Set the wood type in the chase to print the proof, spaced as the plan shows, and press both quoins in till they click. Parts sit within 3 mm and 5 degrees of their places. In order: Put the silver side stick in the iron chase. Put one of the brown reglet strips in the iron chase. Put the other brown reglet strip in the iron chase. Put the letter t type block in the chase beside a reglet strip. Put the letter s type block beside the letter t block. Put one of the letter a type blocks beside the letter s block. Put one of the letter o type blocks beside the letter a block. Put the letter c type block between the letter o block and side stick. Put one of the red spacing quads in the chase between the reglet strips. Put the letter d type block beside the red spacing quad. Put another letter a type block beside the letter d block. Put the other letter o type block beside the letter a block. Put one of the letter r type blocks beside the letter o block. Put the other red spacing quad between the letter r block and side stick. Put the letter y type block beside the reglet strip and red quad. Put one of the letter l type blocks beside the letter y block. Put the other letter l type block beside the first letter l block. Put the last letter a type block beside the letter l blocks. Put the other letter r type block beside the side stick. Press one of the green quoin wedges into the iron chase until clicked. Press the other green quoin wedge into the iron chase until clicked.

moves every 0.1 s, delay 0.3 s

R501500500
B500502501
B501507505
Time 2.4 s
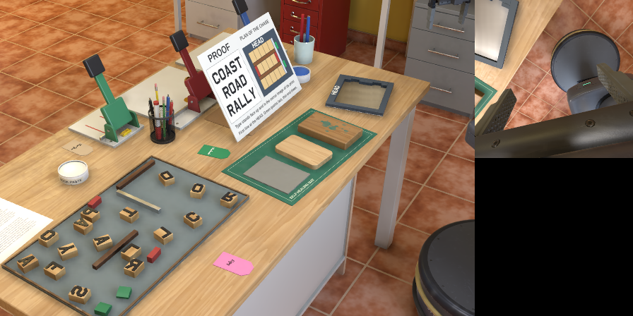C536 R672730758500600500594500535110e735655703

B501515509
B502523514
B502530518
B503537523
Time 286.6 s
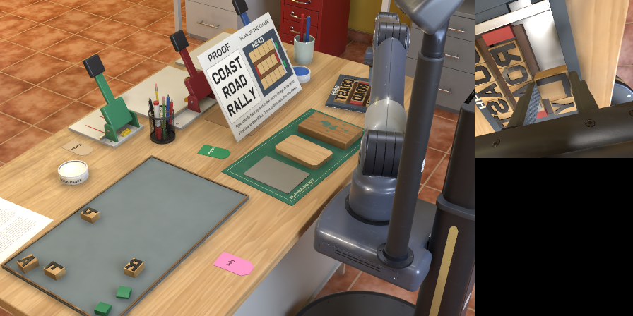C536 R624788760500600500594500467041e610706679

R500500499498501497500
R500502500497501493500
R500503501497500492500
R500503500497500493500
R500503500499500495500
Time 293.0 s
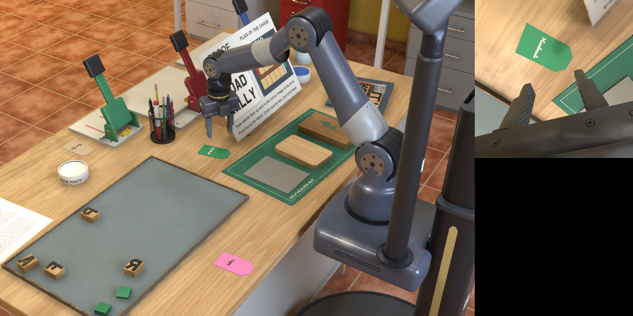C536 R481783670500600500589500545055e545679633

R449504468500492501500
R450504468500492501500
R450504468500492501500
R451504469500492501500
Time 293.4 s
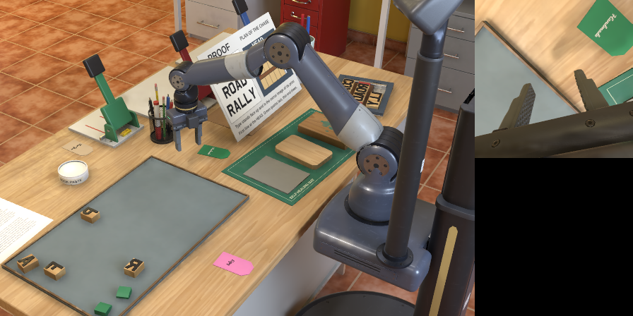C536 R461785658501600500584500555055e532689628

R457504473500492500500
R464503478500494500500
R476502486499496501500
R486501491
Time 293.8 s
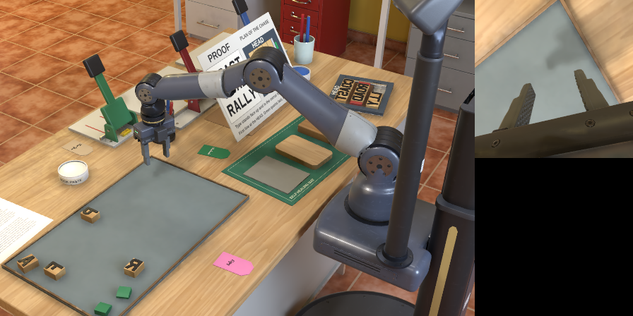C536 R440787644501600500576499565055e518704622

R495499496500499501500
hold
hold
hold
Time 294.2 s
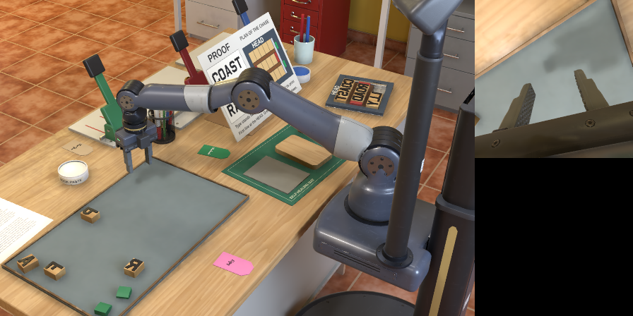C536 R433788640500600500574500567055e514713620

hold
R501499501
R502499502
R503499501
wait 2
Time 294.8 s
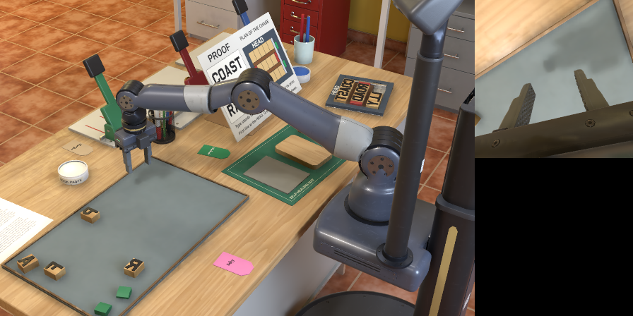C536 R433788640500600500574500568055e514713620

hold
B500504500
B500512500
R501500500 B500522500
B500531500
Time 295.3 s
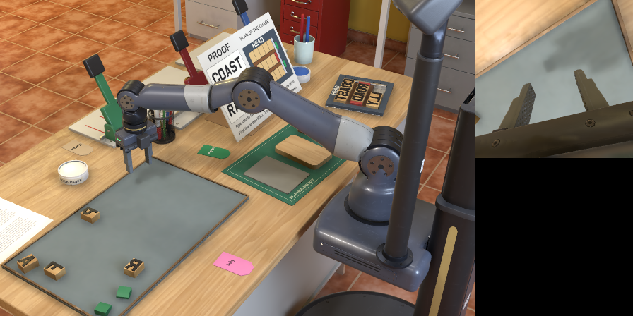C536 R433788639500600499574500568055e514712620

B499539500
B499547500
B499553500
B500560500
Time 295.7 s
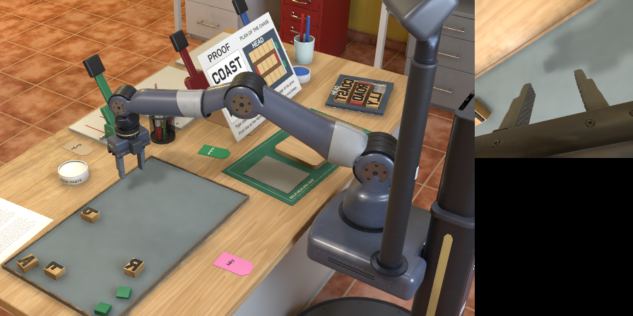C536 R426788629500600499574500568055e507712609

B499564501
B499566501
B499567500
B500569500
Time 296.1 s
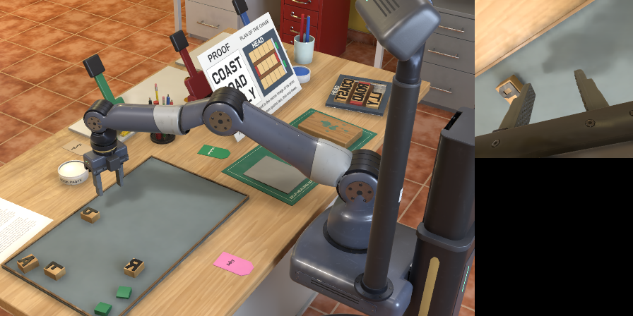C536 R410788604500600500574500568055e493712588

B499568500
B499565500
B499561500
B500555501
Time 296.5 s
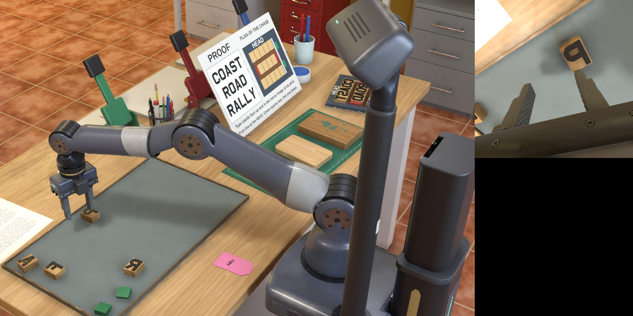C536 R396788582500600500574500568055e477712563

B500548501
B499541500
B499534500
B500526500
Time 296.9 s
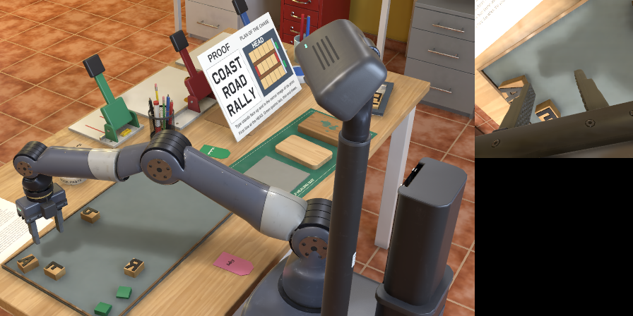C536 R382788561500600500573500568055e463712542

B500516500
hold
hold
hold
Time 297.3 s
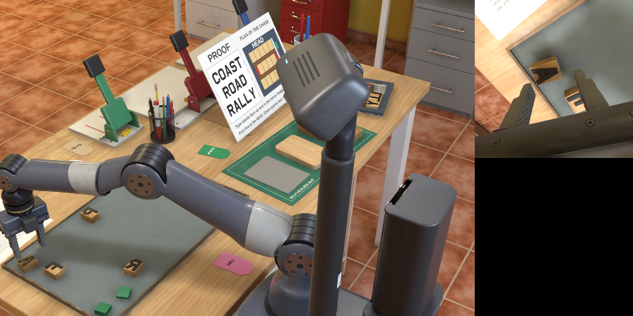C536 R376788551500600500574500568055e457712532

hold
hold
R498504500500499500495
R495510500500497500500
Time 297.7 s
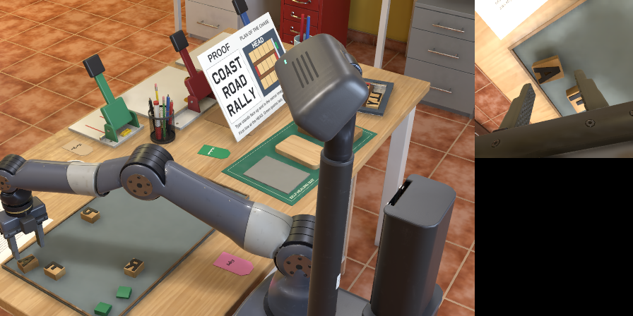C536 R376788551500600500574500568055e457712532

R496514500
R498514500500498501500
R499511500
R500508500
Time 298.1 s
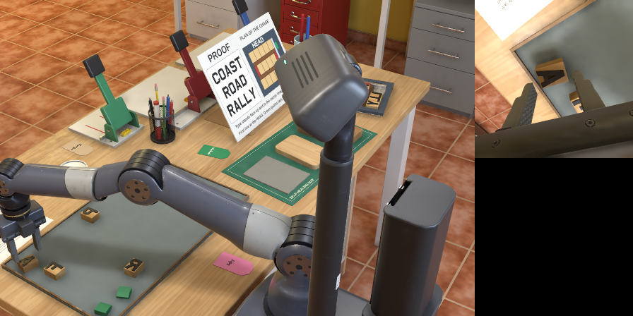C536 R374793551500600500572500570050e455717532

R501506500
R502503500
R502501500
hold
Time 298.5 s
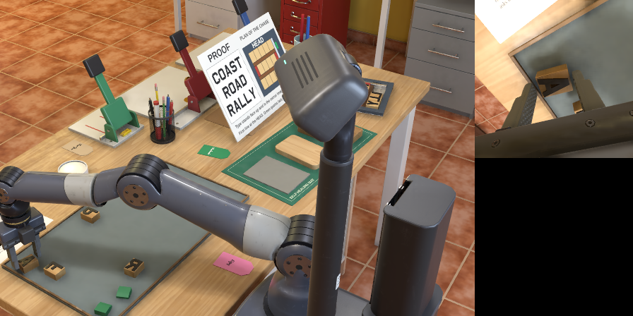C536 R374797551500600500571500570050e455719532

hold
R501499500500500500485
hold
hold
hold
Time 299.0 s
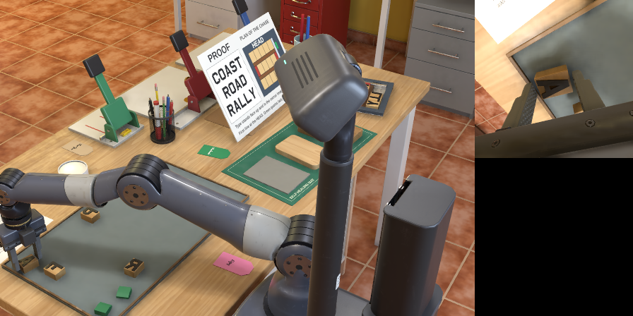C536 R374797551500600500571500570046e455719532

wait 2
R501493501
R501486501
R502480501
R505476502500499500500
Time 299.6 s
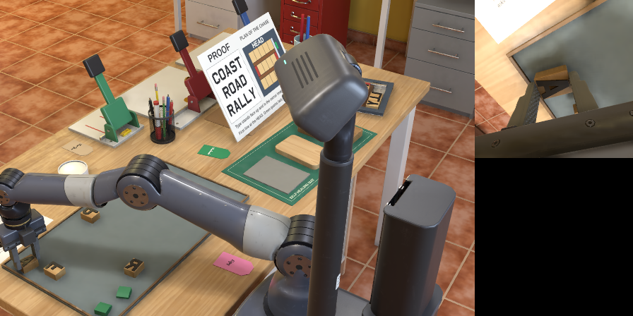C536 R374797551500600500571500570041e455719532

R516476508500495500500
R528478515500491500500
R540480522500487500500
R548483526500485500500
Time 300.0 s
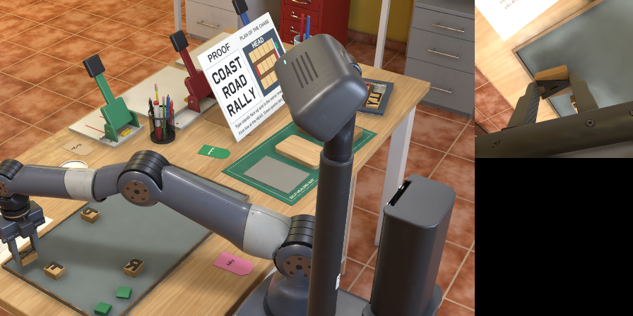C536 R375788552500600500570500572041e457711532

R553485528501483500500
R555487529501482499500
R555491529500482499500
R554495530500482499500
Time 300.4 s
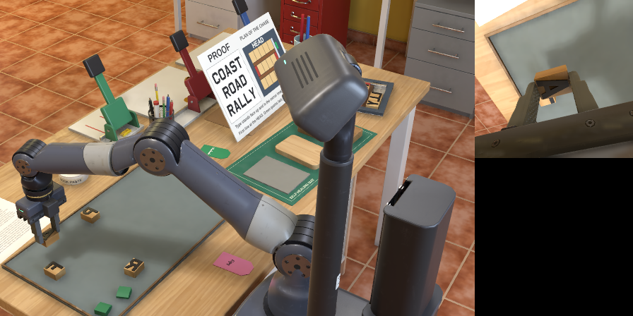C536 R393781562499600500554501584041e471691536

R555498530500482499500
R554500529500483500500
R554501529500483500500
R553503529501482499500
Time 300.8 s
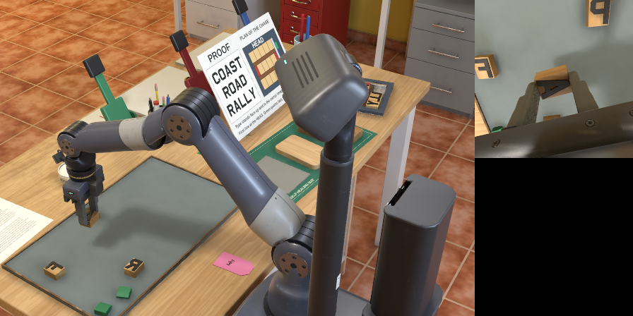C536 R416777575500600500529500596041e485679541

R553505528501482499500
R551506527500483500500
R546505525500485500500
R538505520501488499500
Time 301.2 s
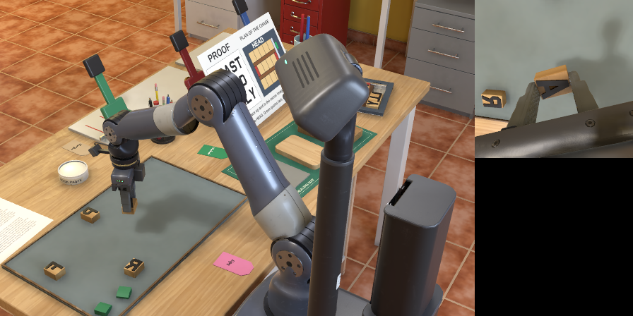C536 R439779588500600500503500600041e497673545

R527504514501491499500
R515502508500495500500
R507501503500498500500
hold
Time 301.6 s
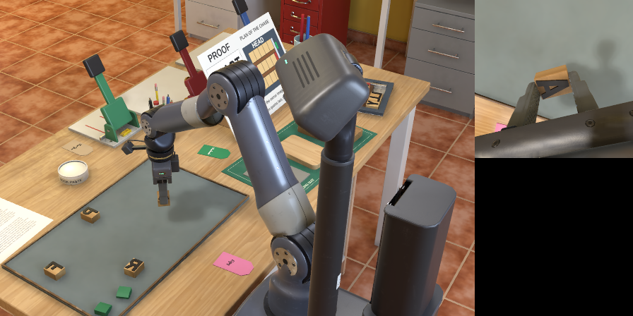C536 R459781599500600500480500598041e505671549

hold
R500499500
hold
hold
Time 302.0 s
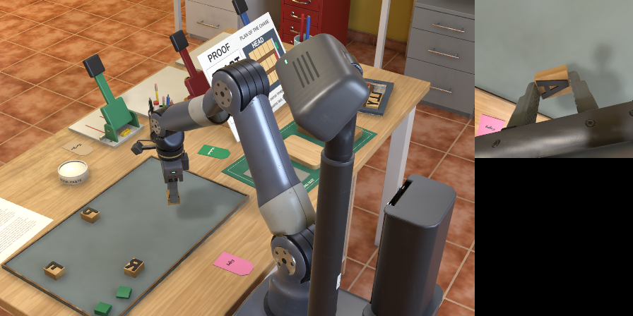C536 R460782600500600500479500598041e505671549

B500498500
B500493500
B500486500
B500478500
B500470500
B500464500
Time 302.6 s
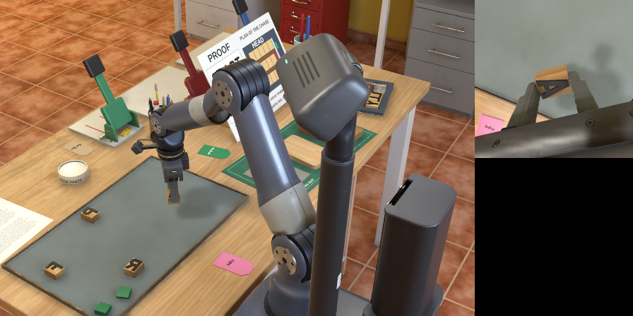C536 R461782601500600500479500598041e507671552

B500458500
B500452499
B500446499
B500442500
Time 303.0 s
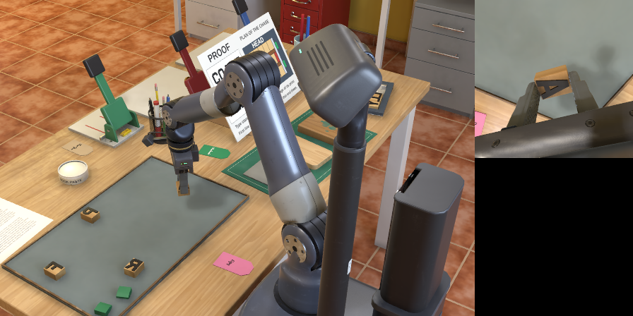C536 R470782615500600500479500598041e515671565

B500437500
B500434499
B500433499
B500430500
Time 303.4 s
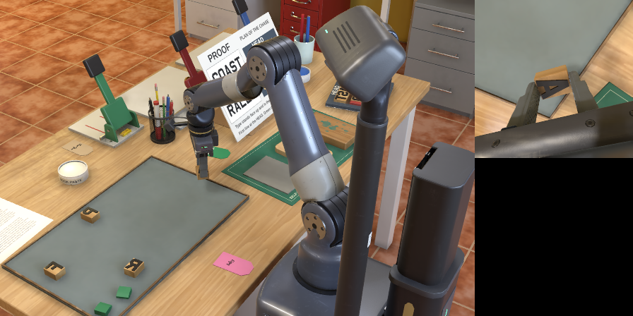C536 R482782633500600500479500598041e530671586

B500429500
B500428499
B500429499
B500431500
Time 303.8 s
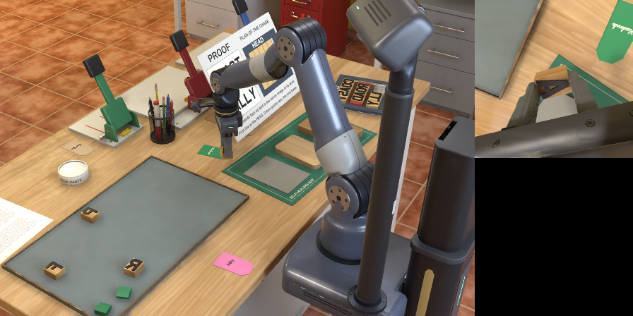C536 R499782658500600500479500598041e546671611

B500433500
B500438499
B500442499
B500446500
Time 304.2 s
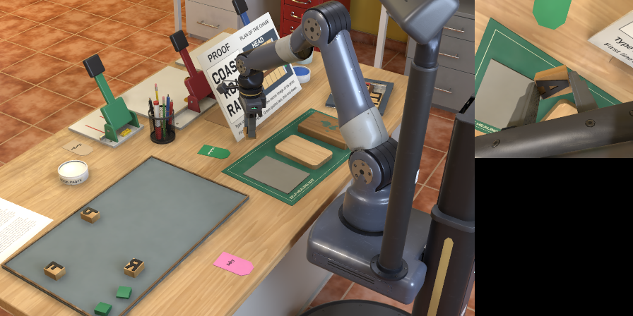C536 R517782684500600500479500598041e564671637

B500450500
B500457500
B500464500
B500470500
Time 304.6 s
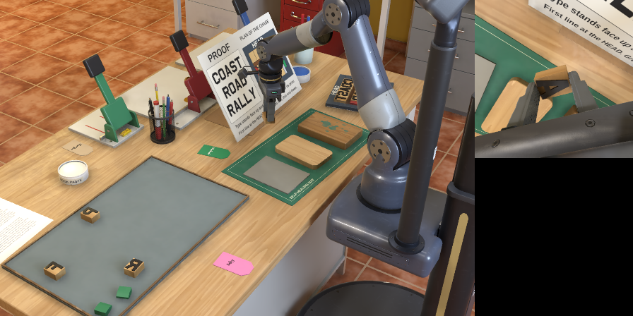C536 R531782705500600500479500598041e577671657

B500476499
B500484499
B500492500
hold
